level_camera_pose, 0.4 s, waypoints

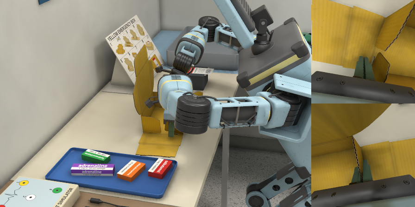R 11 823 1742, -37 93 6, 16 0 99, 2. L 25 814 1473, -5 99 11, 16 -10 98, 2. Base. Camera 1690, -2 42 91, 100 4 0
R503706686463593506516500599002 L506704618495599511516490598002 B500500500

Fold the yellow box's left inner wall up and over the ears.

R503709685463593506516500599000 L507702597502599510516490598060
